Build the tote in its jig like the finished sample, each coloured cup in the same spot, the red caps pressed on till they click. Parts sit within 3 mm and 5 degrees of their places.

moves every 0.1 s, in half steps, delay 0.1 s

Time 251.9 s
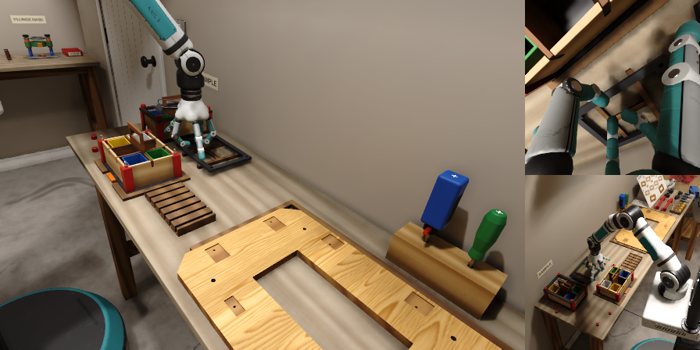C530 R453606478500600500576500565026t500479633i612464630m512517632r488517633l388464630e392467446

R499548498
R499546498
R499534496
R499522498
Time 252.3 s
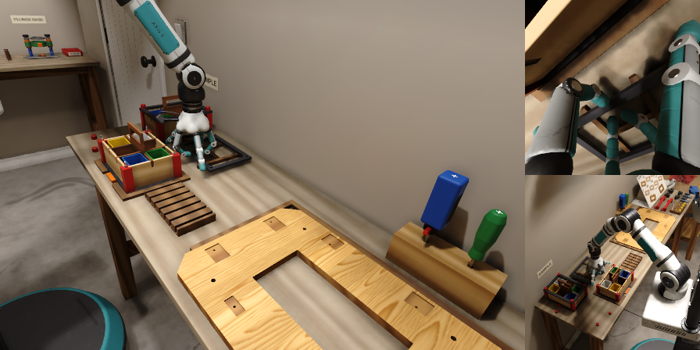C530 R454615477500600500576500565026t500479633i611464630m512517632r488517633l388464630e396474448

R499510498
hold
hold
R497498499
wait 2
Rt500504500i501500499m498497500r502497500
Rt500505500m498496500r503496500
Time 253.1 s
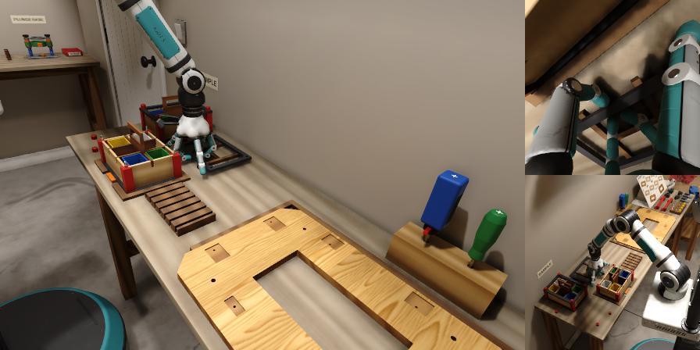C530 R454617477500600500576500565026t500479633i611464630m512517632r488517633l388464630e396475448

Rt500505500m497496500r503496500
Rt500505500m497496500r503495500
Rt500506500m497496500r503495500
Rt500501499m500499500r500499499
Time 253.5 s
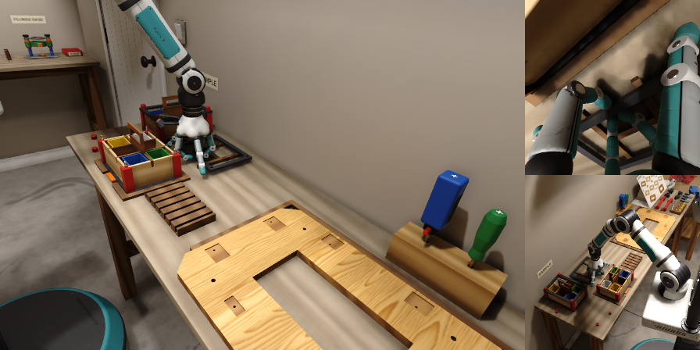C530 R454617477500600500576500565015t500485634i610464632m509513633r491513634l388464630e396475448

Rt500508493i501500499m497494495r504494494l501500501
Rt500515486i498501501m493489489r508488488l504501503
Rt500519483i495501504m490485485r510485485l507502506
Ri495502504m491486487r509486487
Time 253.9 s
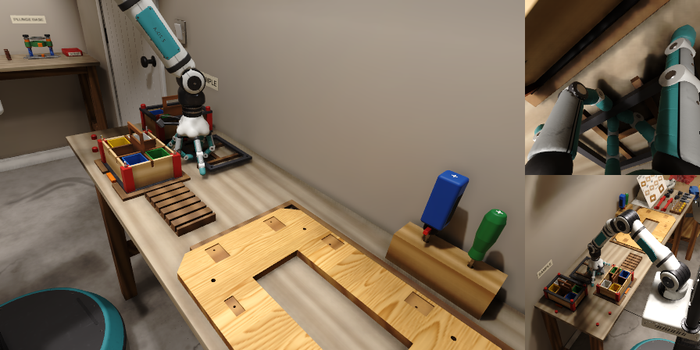C530 R454617477500600500576500565011t500487632i606466636m507512631r493512631l392465633e396475448

Rt500517485i496501503r508485487l506502505
Ri498501502l506502505
Ri499500500l506502505
hold
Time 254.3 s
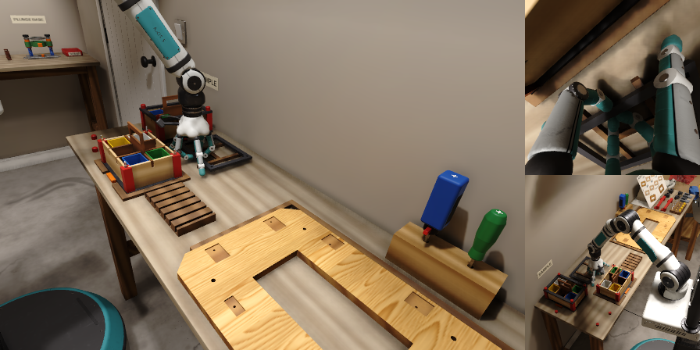C530 R454617477500600500576500565011t500487631i600468640m507512631r493512631l398467639e396475448

R499490498i499500501l502501501
R499476498502500499500i495502503
R497464499503500497500t500517486i495502503m493486489l501501501
R497460499506500493500i497501501l504501502
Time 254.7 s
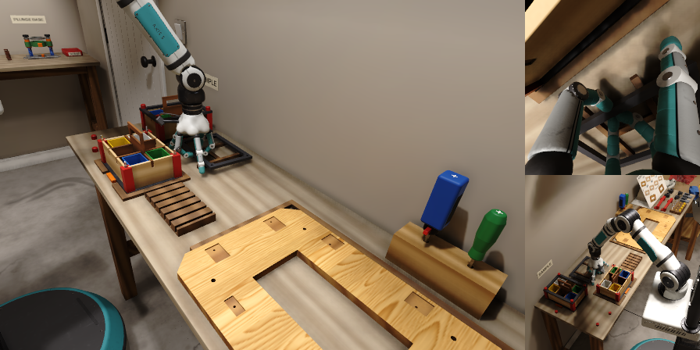C530 R454613477501600501576499565011t500487631i596469642m507512631r493512631l401468640e395472447

R497466499505500492500i497501501m493485488l503501502
R499478498504500494500i496501502
R499490498503500497500i495501502r507484487l502501501
R499496498
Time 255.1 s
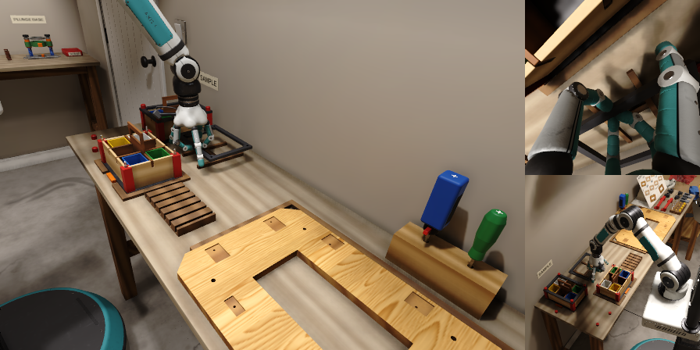C530 R454608477505600504576494565011t500487631i592470644m507512631r493512631l404469642e392467446

hold
Rm494485488l502500501
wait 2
R499476498
R499450498
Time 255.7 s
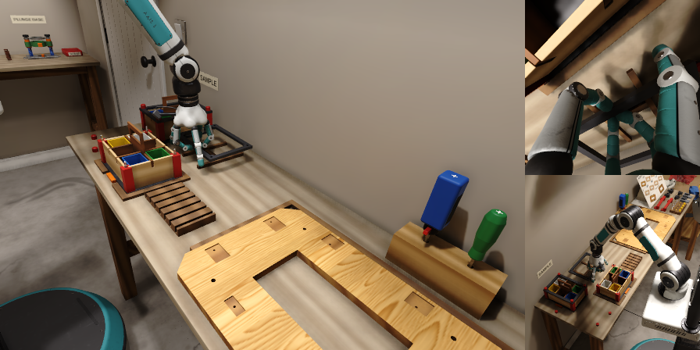C530 R453608477505600504576494565011t500487631i589471645m507512631r493512632l407470644e391466445

R497420499
R495400498
R478390487
R454400470
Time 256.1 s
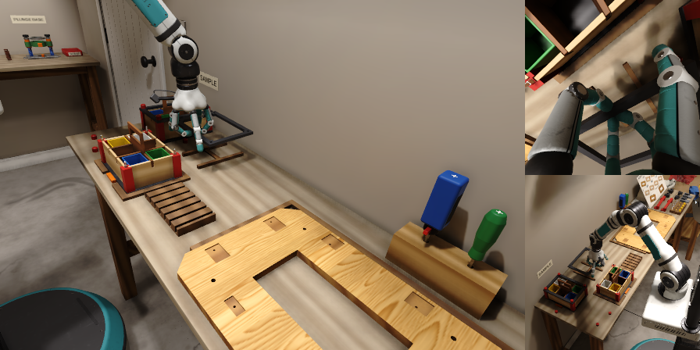C530 R453590477506600504576493565011t500487631i589471645m507512631r493512632l407470644e382454441

R426436451
R403472437
R393492427
R391498428r506484487
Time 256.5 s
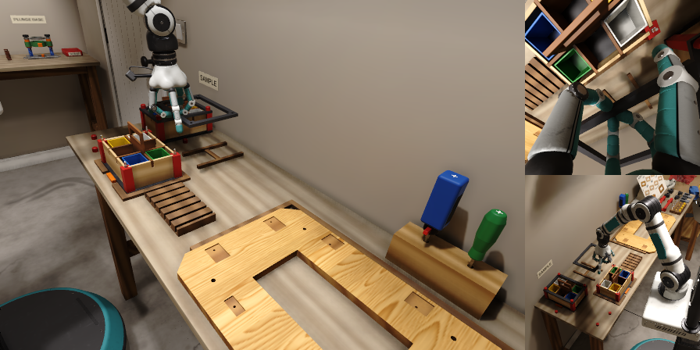C530 R436579466506600504576493565010t500487631i589471645m507512631r493512632l407470644e367441432

R391500428498500501500
R392504430
R400522435
R414542443
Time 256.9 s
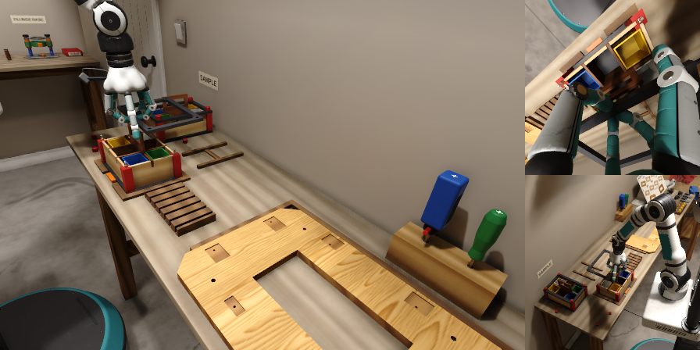C530 R413580451506600504576493565011t500487632i589471645m507512631r493511632l407470644e354434425

R448554464
R482556486m495484488r506483487
R499542496
R502524499
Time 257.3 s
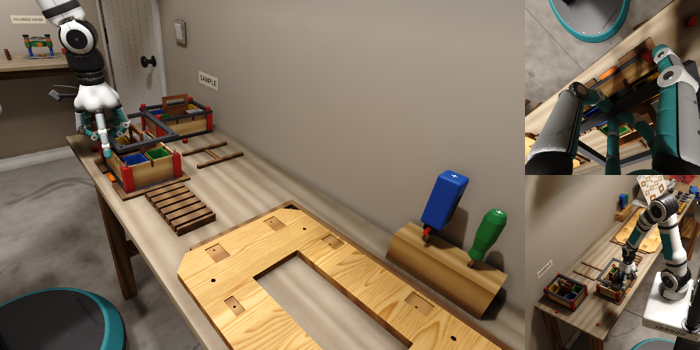C530 R403591445505600503576494565010t500487632i589471645m507511631r493511632l407470644e360437427

hold
hold
hold
hold
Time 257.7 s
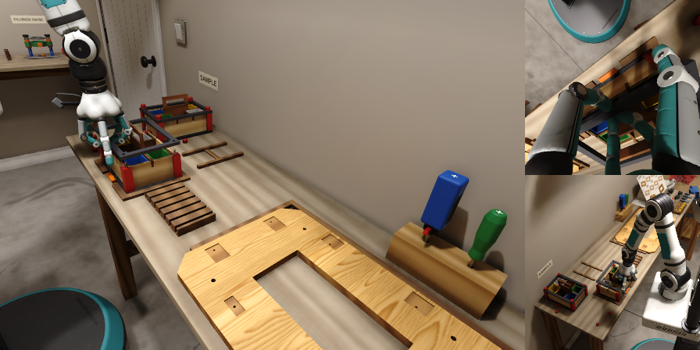C530 R404593445505600503576494565010t500487632i589471645m507511631r493511632l407470644e362437427

hold
R500506500499500498500
R498512501
R497510499
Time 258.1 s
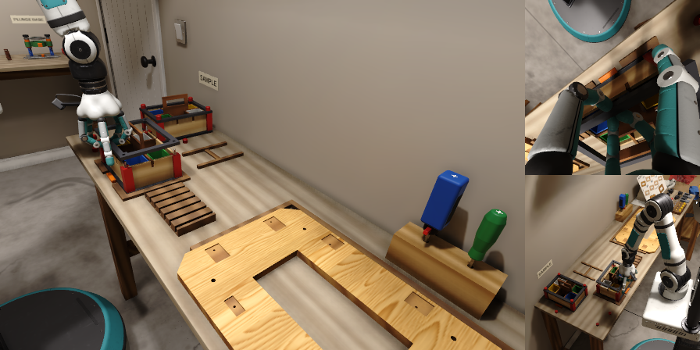C530 R404594445506600503576494565010t500487632i589471645m507511631r493511632l407470644e363438428

R499502498
hold
hold
hold
R499498498500502500500r505483487
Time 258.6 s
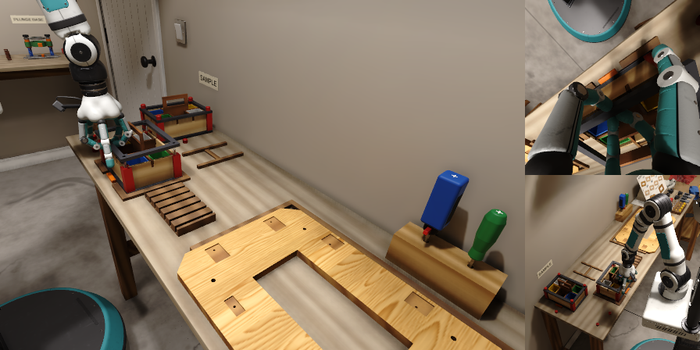C530 R404595445506600503576494565010t500487632i589471645m507511631r493511632l407470644e363438428

R501496497
R501496497498502501500
R499498498
hold
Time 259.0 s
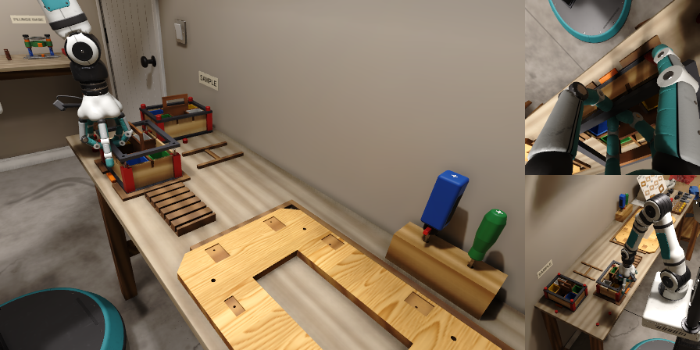C530 R404595445505600502577495564010t500487632i589471645m507511631r493511632l407470644e363438428

hold
hold
R499500498503498501500
R497500499504498500500
hold
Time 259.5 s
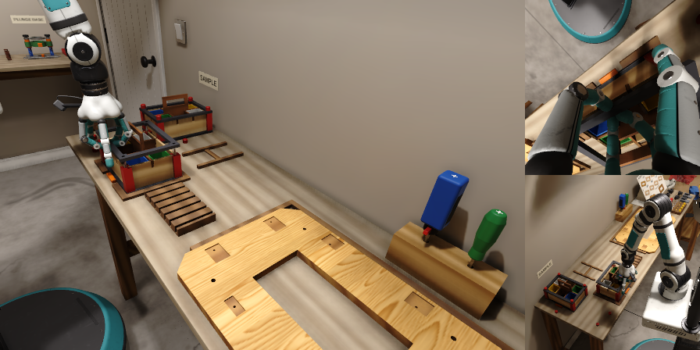C530 R404595445505600503576495564010t500487632i589471645m507511631r493511632l407470644e364439428

Rm496484488r504483486
hold
hold
hold
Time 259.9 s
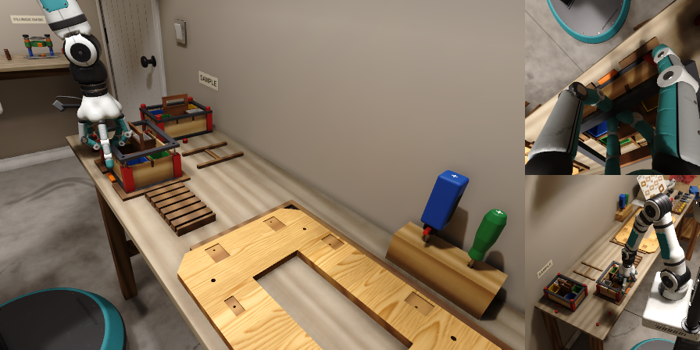C530 R403595445505600503576494564010t500487632i589471645m507511631r493511632l407470644e364438428

R499500498
R501504497
R501508497497500499500
R500510500
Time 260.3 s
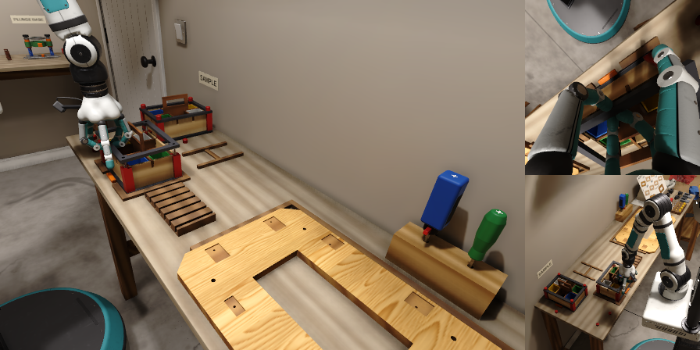C530 R404596445505600503576494564010t500487632i589471645m507511631r493511632l407470644e365439429

R500508500
R499508498
R499508498
R499508498501500502500
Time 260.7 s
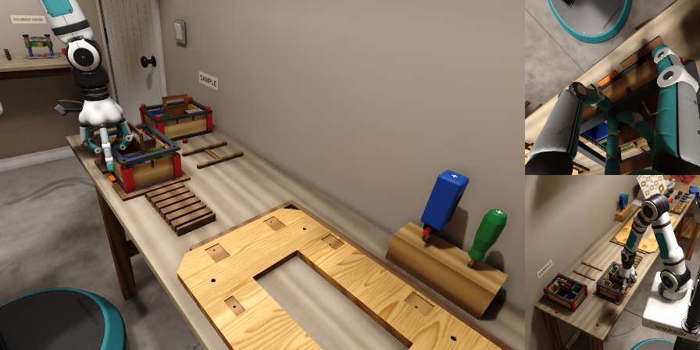C530 R404598445505600502576495564010t500487632i589471645m507511631r493511632l407470644e366440430

R499508498499500503500
R499508498499500503500
R500506500499500503500
hold
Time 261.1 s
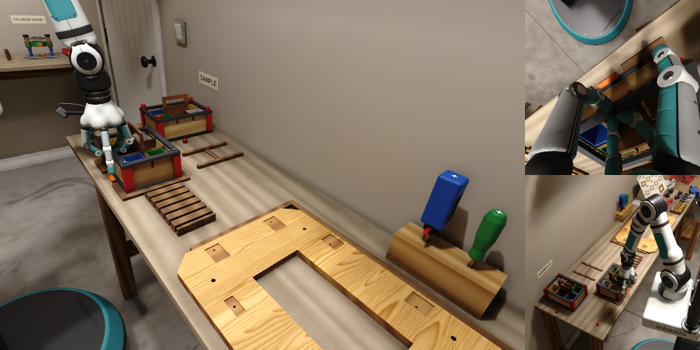C530 R404600445503600501576497565010t500487632i589471645m507511631r493511631l407470644e369442431

R499500498
hold
Rm497485489r503483488
Rt500509493m498492495r503492494
Rt500500499m500499500r500499500
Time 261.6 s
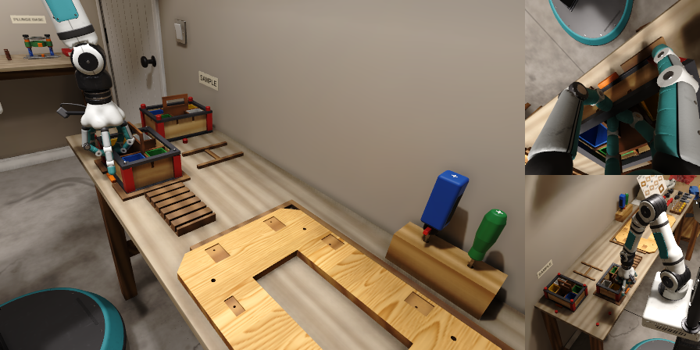C530 R404600445503600501576497565011t500486632i589471645m507511631r493511631l407470644e369442431

Rt500499500m500501500r499500500
Rm501501500r499501500
hold
Rt500500499m501501500r499501500
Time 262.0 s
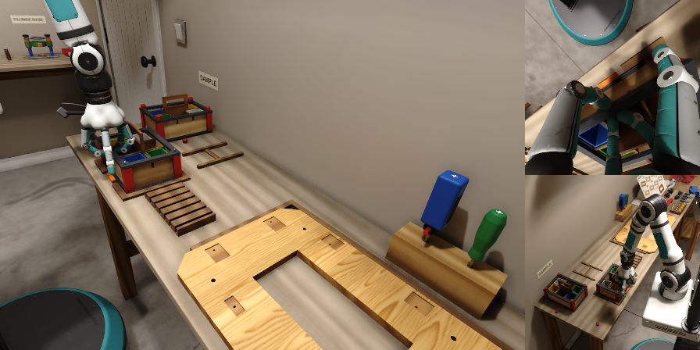C530 R404600445503600501576497565014t500484633i589471645m508512631r492512631l407470644e369442431

Rt500496499i502500499m504504500r496504500l499500499
Rt500494500i511497494m505505501r495505501l490497493
R499500498i516495491m506506501r494506501l485495490
Rt500498500i513496492m503503501r497503501
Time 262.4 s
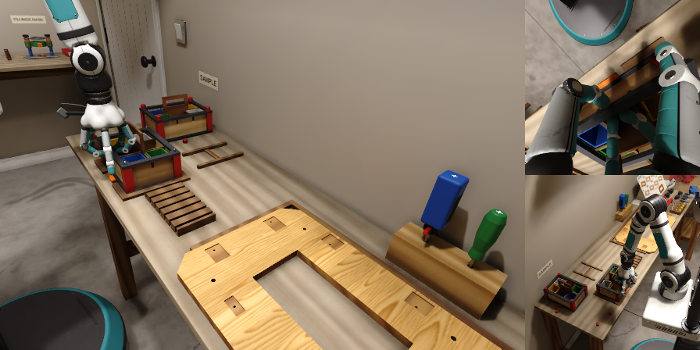C530 R404600445503600501576497565026t500479632i599468640m512517632r488517632l399467639e369442431

R499488498i511496492m500500501r500501501l489497492
R499470498t500501500i509497493
R499446498498500501500r501499500l496499496
R497424499499500503500i503499497l497499497
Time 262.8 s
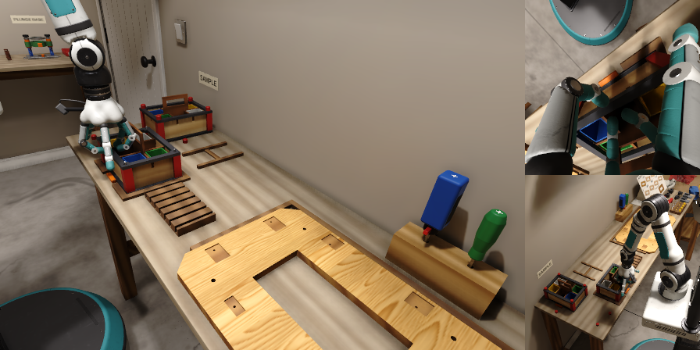C530 R404594445503600501576497564027t500479632i611464631m513517633r488518633l390464632e364439428

R497418499499500503500
R499428498500500504500i502499498
R502450499i504499497
R502470499i503499497l497499497
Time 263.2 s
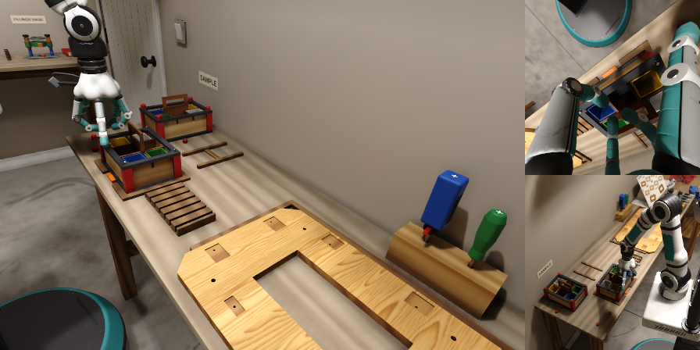C530 R404579445501600500576499565026t500479632i612464630m512517633r488517633l389464631e350433423

R500486500i501500499
hold
hold
hold
Rt500497502i499500501m501502502r498502502l499500499
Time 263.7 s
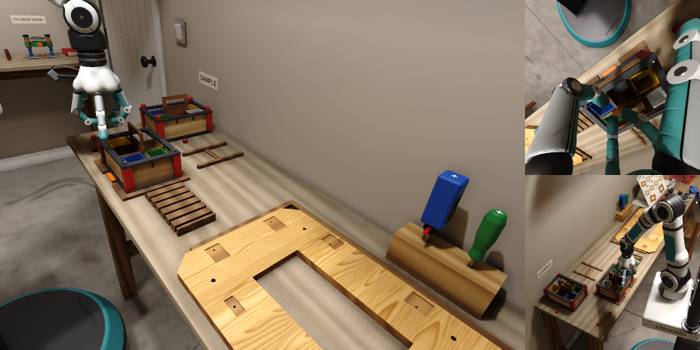C530 R404578445500600500576500565026t500479632i613463629m512517633r488517633l389464631e349432422

Rt500483512i493502507m510514512r490514512l506502505
Rt500463516i483506512m525534517r475534517l515505511
Rt500444512i477508515m532544512r468543512l521507513
Rt500451502i480506511m528538502r472538502l517505509
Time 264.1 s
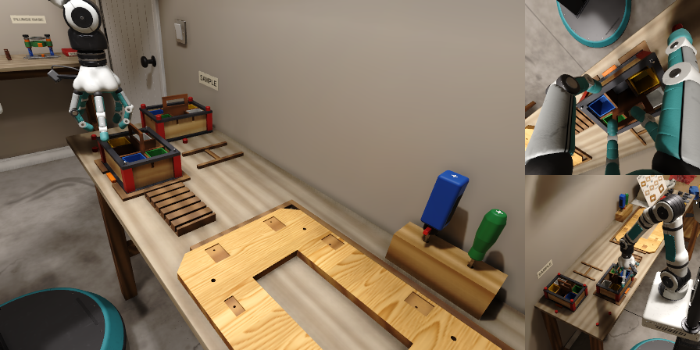C530 R404578445500600500576500565101t500441650i597469641m535547650r465547650l405470643e349432422

R499498498t500469497m518525496r482525496l509503503
Rr491513497
Ri498501501m504506498
Rl498499498
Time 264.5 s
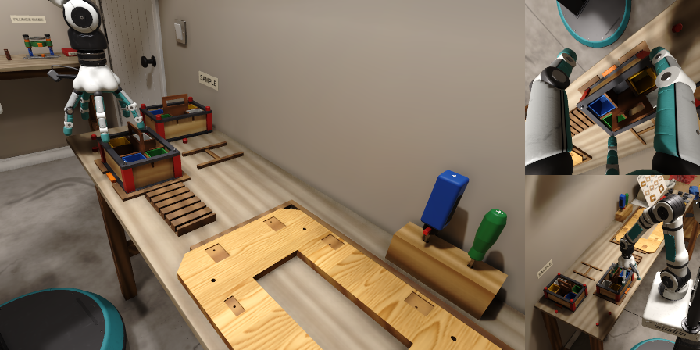C530 R403578445500600500576500565158t500410647i586472646m552572647r447573647l416473647e348432422

R498496501t500508500i496502500m498497500r503496500l502500499
R495490504t500512500i493502500m495493500r505493500l506502500
R487488511t500511500i491503500m494491500r506492500l509503500
R480488520t500508500i491503500m494492500r506492500l509503500
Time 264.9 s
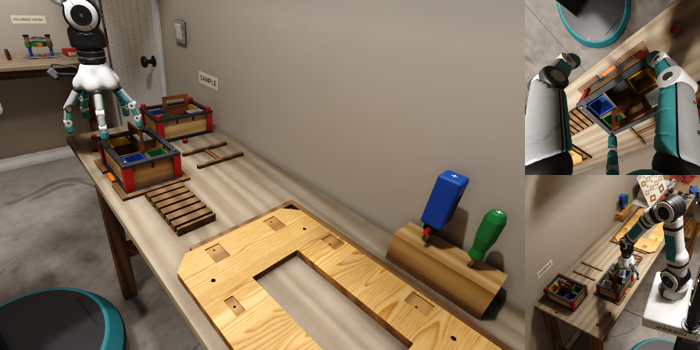C530 R402576446500600500576499565144t500421647i578474647m548565647r452566647l421475647e346432422

R472490532t500506500i490503500m494492500r506492500l510503500
R466492539i490503500m494492500r506492500l510503500
R460496545t500504500i490503500m493491500r506492500l510503500
R455498549t500505500i490504500m493491500r506491500l510503500
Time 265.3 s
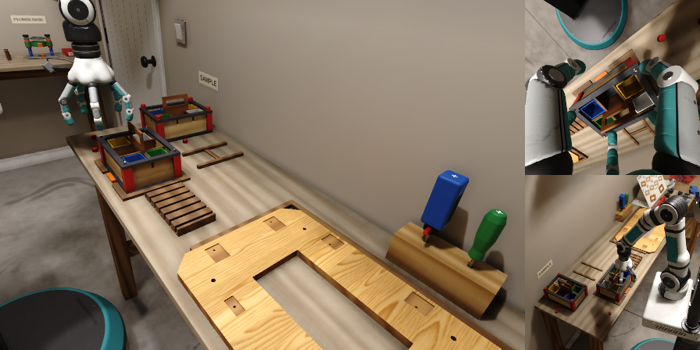C530 R395575455501600500576500564123t500428647i566478647m540555647r460556647l434478647e342431423

R452498553t500507500i489504500m493491500r506491500l510504500
R452498555t500508500i489504500m493491500r506491500l511504500
R452500555501500502500t500508500i489503500m493491500r507491500l511504500
R452500553t500508500i489503500m493491500r507491500l511503500
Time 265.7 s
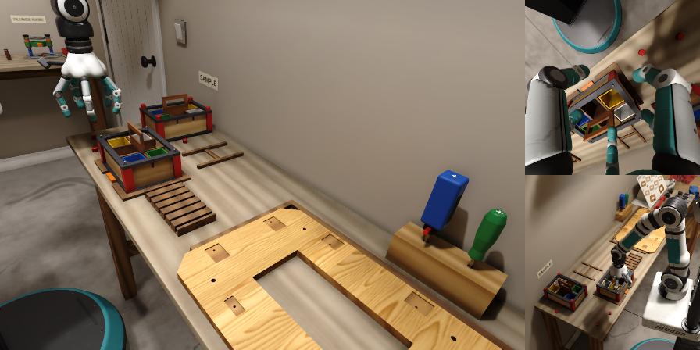C530 R385575467501600500576500564099t500437647i553483647m532544647r467545647l446483647e340431425

R454502552t500508500i489503500m493490500r507491500l511503500
R454504552t500508500i489504500m493490500r507491500l511503500
R455512551t500509500i489504500m493490500r507491500l511504500
R458524548t500510500i489504500m494491500r507491500l511504500
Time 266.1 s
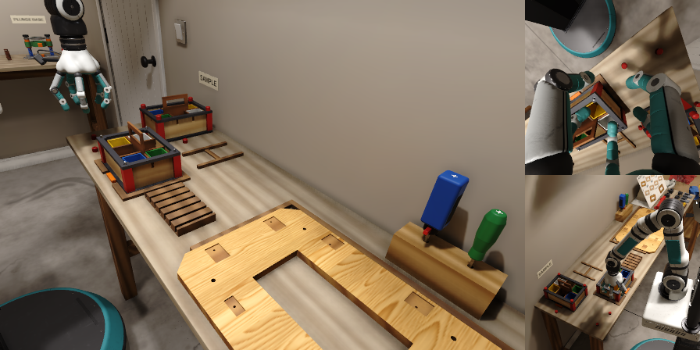C530 R375576478501600499577500564074t500448647i540487647m523533647r475534647l459487647e339432430

R467540536t500511500i489504500m494491500r507490500l511504500
R482556520t500511500i489504500m493490500r507490500l511504500
R494566507t500511499i489504499m493490499r507490499l511504499
R500570500t500511499i489503499m496495499r504494499l511503499
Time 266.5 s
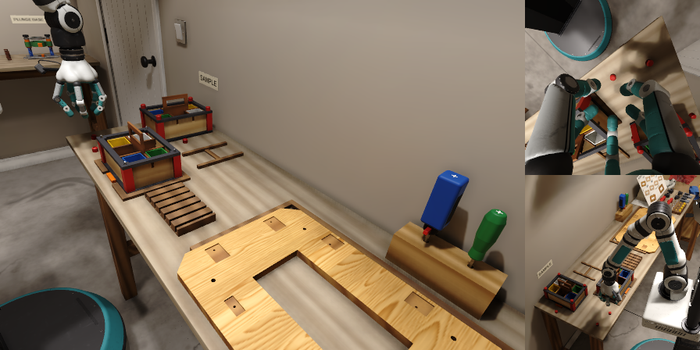C530 R370588484500600499577500564046t500462647i527492647m516522647r484523647l472491647e344436442

R499564498t500511500i494501500m497495500r504495500l506502500
R500558496t500511500i496501500m498497500r503496500l505501500
R500548496t500511500
R500538496t500507497i488504495m493490495r507490495l512504495
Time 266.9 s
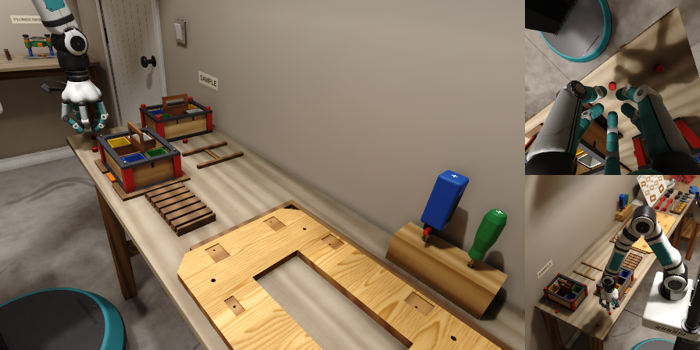C530 R370601484500600500576500564028t500476647i520493647m513517647r488517647l480493647e351443453

R499526498t500501500i499500500m499499500r500499500l501500500
R499518498t500500501i501500500r499500500l499500500
R500510496t500508497i491503495m494493495r506492495l509503495
R500506496t500500501i502499501m502502501r499502501l497499501
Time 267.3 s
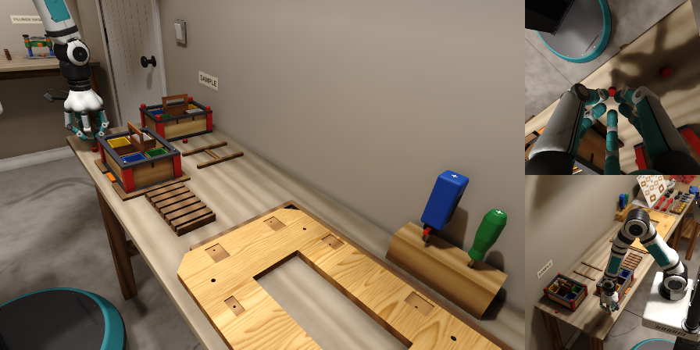C530 R370605484500600500576500564019t500480646i515495644m509513645r490513645l485495645e354446457

R501504497t500499501i504499502
Rl493498503
hold
R499498496
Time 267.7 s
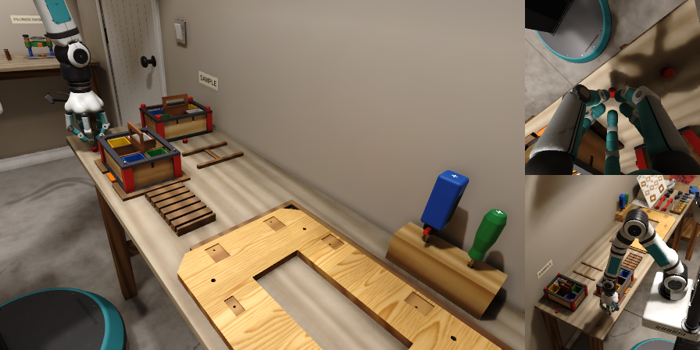C530 R370606484500600500576500564024t500480647i519494646m512516646r489516646l481494646e354446458

hold
hold
hold
R501514497
R500530496
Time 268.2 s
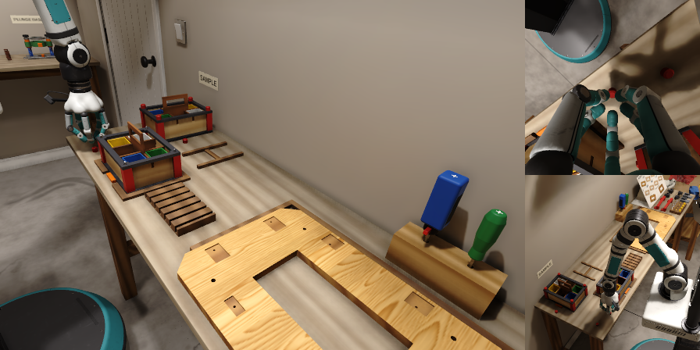C530 R370606484500600500576500564024t500479647i519494646m512516647r488516647l481494646e355447459

R501536497
R501534497
R500528496
R499518496
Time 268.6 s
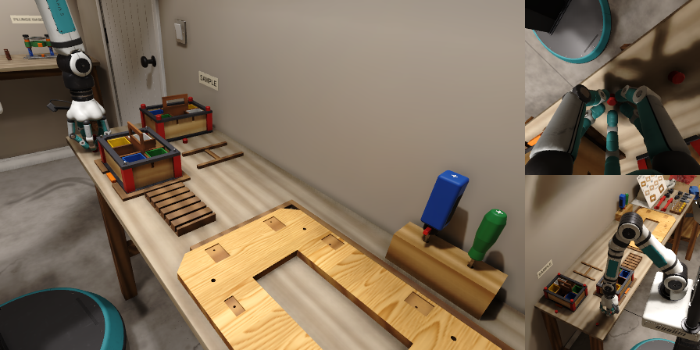C530 R370614484500600500576500564024t500479647i519494646m512516647r488516647l481494646e358453465

R499508498
hold
hold
Rt500503500i497501500m498497500r502497500l503501500
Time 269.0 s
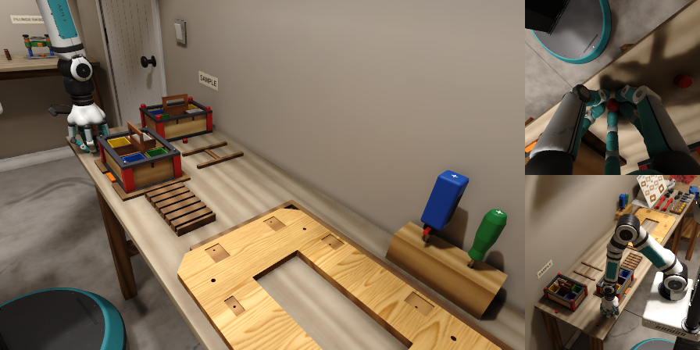C530 R370616484500600500576500564024t500480647i519494646m512516646r488516647l481494646e359453465

Rt500505500i496501500m497496500r503496500l504501500
Rt500505500i495501500m497496500l504501500
Rt500501500i499500500m499499500r501499500l501500500
Rt500504498i494502497m496495497r504495497l505502497
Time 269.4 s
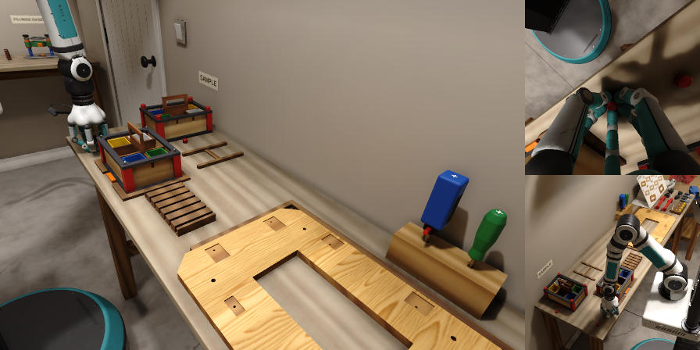C530 R370616484500600500576500564016t500484647i516495647m510513647r490513647l484495646e359453465

Rt500507496i490503494m493491494r507491494l510503494
Rt500509495i487504492m492489492r508489492l512504493
Ri489504493m493490493
Ri489504494m493491494
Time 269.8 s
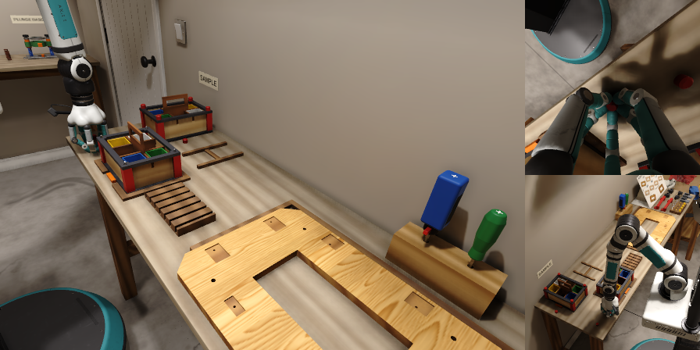C530 R370616484500600500576500564013t500485646i514495645m508511645r492511645l486495645e359454465

Rr507491494
R501488497
R501470497
R500460496
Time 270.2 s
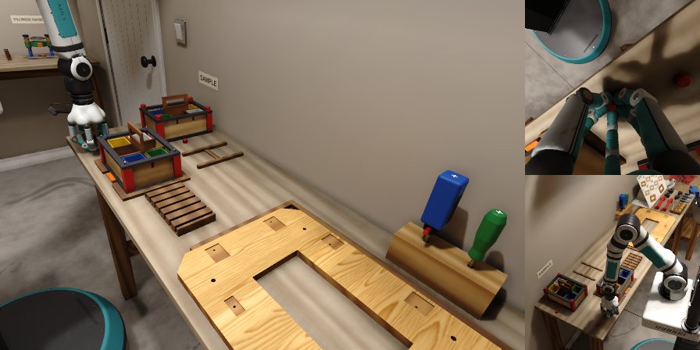C530 R370613484500600500576500564013t500485646i514496645m508511646r492511645l486495645e358451463

R499466496
R499480498
R502490499
hold
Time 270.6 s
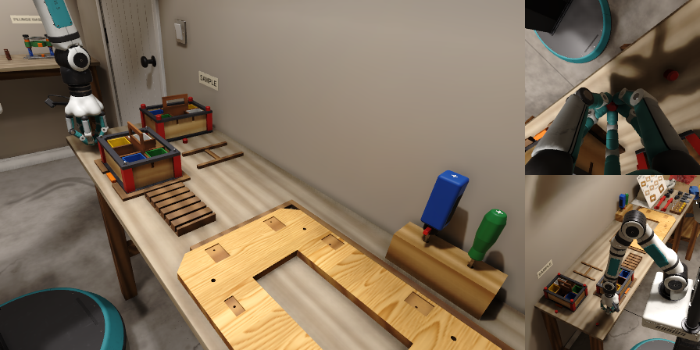C530 R370608484500600500576500564013t500485646i514496645m508511646r492511645l486495645e355448460

hold
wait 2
R499482498
R499460498
R500434496
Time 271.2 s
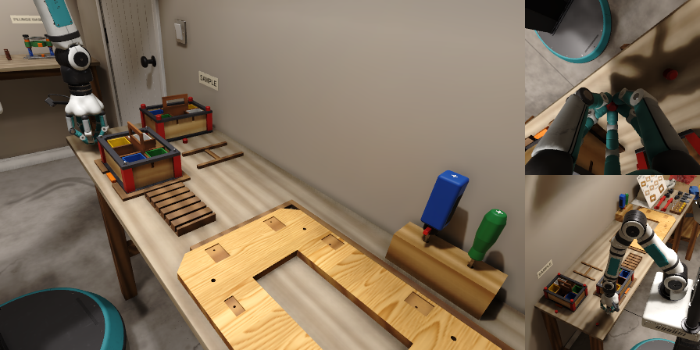C530 R370606484500600500576500564013t500485646i514496645m508511646r492511645l486495645e353445456

R505420490
R526422468i489502494l510503495
R552436446
R566464432
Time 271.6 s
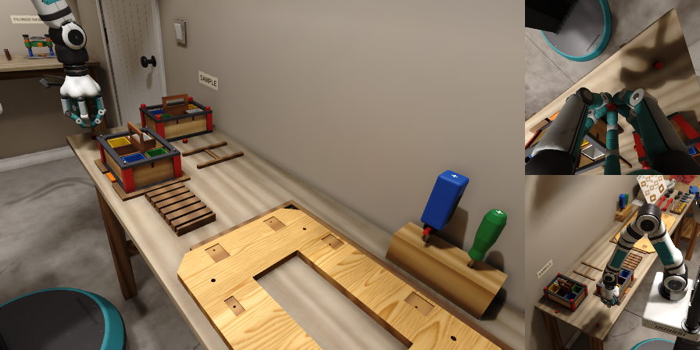C530 R373590480500600500576500564013t500485646i514495645m508511646r492511645l486495645e347436440

R567490429
R556504440
R540510455
R524512474
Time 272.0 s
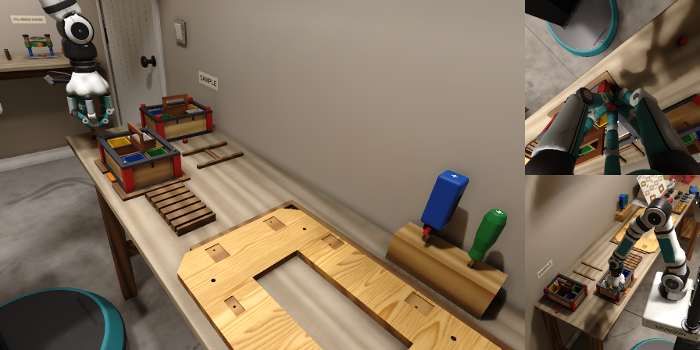C530 R386588467499600501577500564013t500485646i514495645m508511646r492511645l486495645e352435435

R510510488
R504504494
hold
R499500498
